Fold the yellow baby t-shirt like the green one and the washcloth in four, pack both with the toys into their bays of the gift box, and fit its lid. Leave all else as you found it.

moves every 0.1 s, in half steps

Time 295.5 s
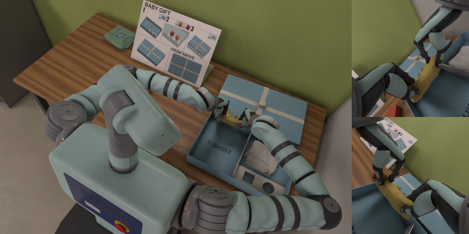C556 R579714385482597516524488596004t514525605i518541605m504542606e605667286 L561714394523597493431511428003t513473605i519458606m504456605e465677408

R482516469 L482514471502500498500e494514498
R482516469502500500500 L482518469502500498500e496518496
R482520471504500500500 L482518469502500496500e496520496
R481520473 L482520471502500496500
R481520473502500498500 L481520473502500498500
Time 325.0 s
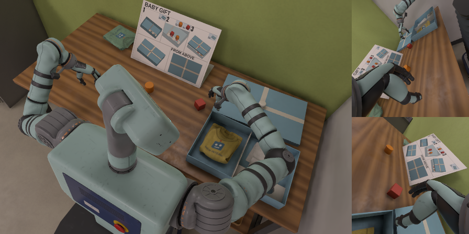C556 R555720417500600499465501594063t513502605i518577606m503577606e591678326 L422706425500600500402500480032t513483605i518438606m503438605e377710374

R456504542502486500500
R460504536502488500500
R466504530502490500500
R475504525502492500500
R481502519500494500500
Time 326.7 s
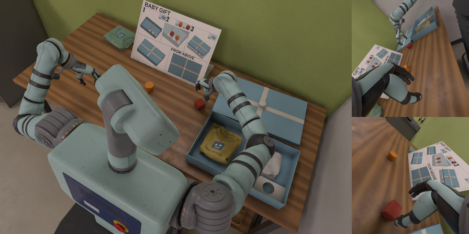C556 R544723428500600499453501588063t513502605i518577606m503577606e579680339 L422706425500600500402500480032t513483605i518438606m503438605e373707373

R502500498 L500500498e482486497
R502502498 L500500498e484486495
R500502496e498512500 L500502498e484486495
R500502496e498516500 L500504496e484486497
R500504496e500514502 L500504496e484488497
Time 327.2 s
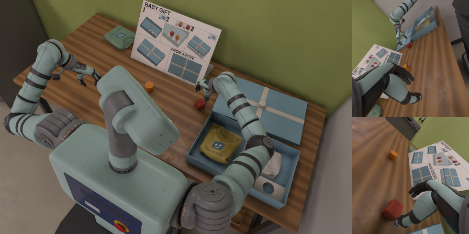C556 R544725428500600499453500588063t513502605i518577606m503577606e579683339 L422708425500600500402500480032t513483605i518438606m503438605e368703371

R500504498e500510502 L502502498e486488497
R500504498e500510502 L500504498e486488499
R500504496e500512502 L500504496e488490497
R500506496e500514502 L500504496e488490499
R500506498e500512502 L500504498e488490499
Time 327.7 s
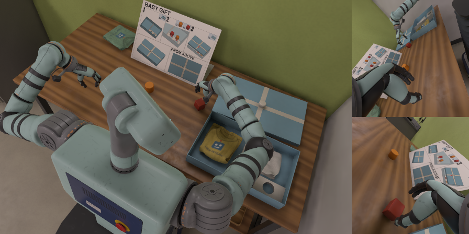C556 R544727428500600499453501588063t513502605i518577606m503577606e580686339 L422710425500600500402500480032t513483605i518438606m503438605e363700370

R500506498e502514504 L500506498e490490499
R502506498e502514502 L502506498e490492499
R502506498e502514502 L500506496e492494500
R500506496e502512502 L500506496e492494500
R500506496e502514502 L500508496e492494500
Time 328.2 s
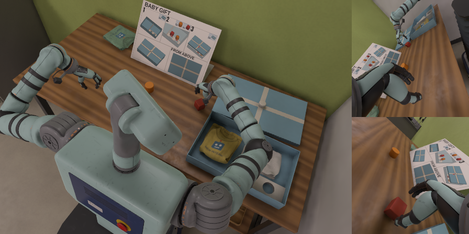C556 R544730428500600499453501588063t513502605i518577606m503577606e581689340 L422713425500600500402500480032t513483605i518438606m503438605e360698369

R500506498e500514504 L500506498e494494502
R500508498e500514504 L500506498e494496502
R500508496e502514502 L502506496e494496502
R500506496e502514502 L500506496e496496502
R500506498e502514504 L500506498e496496502
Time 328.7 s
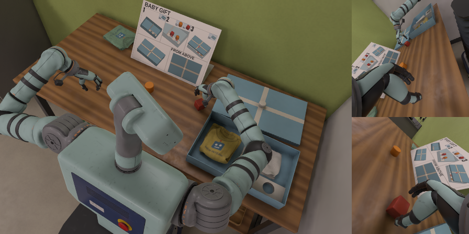C556 R544733428500600499453501588063t513502605i518577606m503577606e582693340 L422716425500600500402500480032t513483605i518438606m503438605e359697368

R500506498e502512504 L500508498e496496502
R500506498e502512502 L500508496e496498502
R500506498e500512502 L500504496e498498502
R500506496e500512502 L500504498e498498502
R500504496e502512502 L500506498e498496502
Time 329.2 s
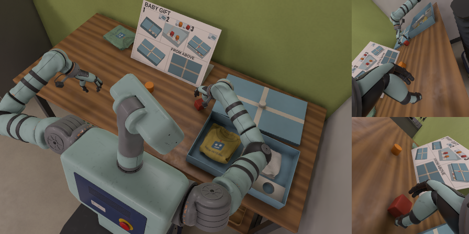C556 R544735428500600499453501588063t513502605i518577606m503577606e583696340 L422718426500600500402500480032t513483605i518438606m503438605e357696368

R500504498e502512504 L500506496e498498502
R500504498e502510504 L500504496e498498502
R502504498e500510502 L502502498e498496504
R502504496e500510502 L502502498e500496504
R500502496e500508502 L500502496e500498502
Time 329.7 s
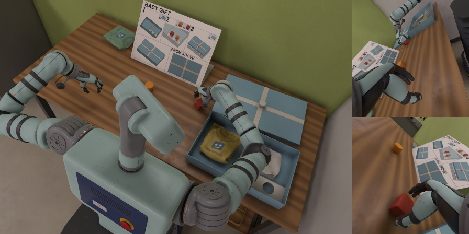C556 R544737428500600499453501588063t513502605i518577606m503577606e584699341 L422720426500600500402500480032t513483605i518438606m503438605e356695368

R500502496e500506502 L500502496e500498502
R500502498e500506502 L500502498e500496502
Le500496504
R500500498
L500498496
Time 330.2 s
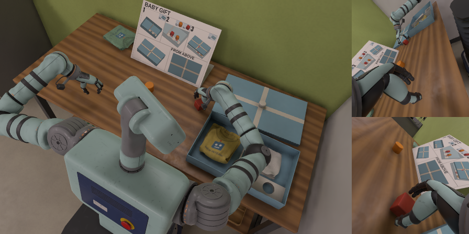C556 R544738428500600499453501588063t513502605i518577606m503577606e584700341 L422721426500600500402500480032t513483605i518438606m503438605e356695367

L500500496e498490502
R500498496
hold
hold
hold
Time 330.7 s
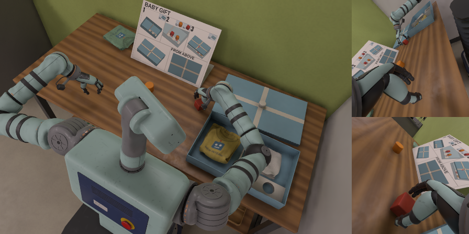C556 R544738428500600499453501588063t513502605i518577606m503577606e584701341 L422722425500600500402500480032t513483605i518438606m503438605e356694367

R500500496t500501500m500499500
R500502496502500500500t500506500i500495500m500494500
R500502498t500512500i500489500m500488500
R500502498t500511500m500488500
R500500496500498500500t500511500i500490500m500488500
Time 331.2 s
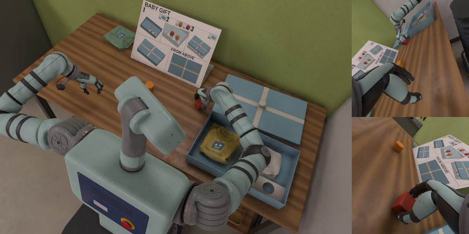C556 R544739428500600500453500588042t513512605i518567606m503566606e584702341 L422722425500600500402500480032t513483605i518438606m503438605e356694367

Rt500510500i500490500m500494500
Rt500504500i500494500m500499500
Rt500499500i500498500m500497499
Rt500505499i500495499m500495499
Rt501513497i500491498m500493498
Rt501518496i500490497m501493498
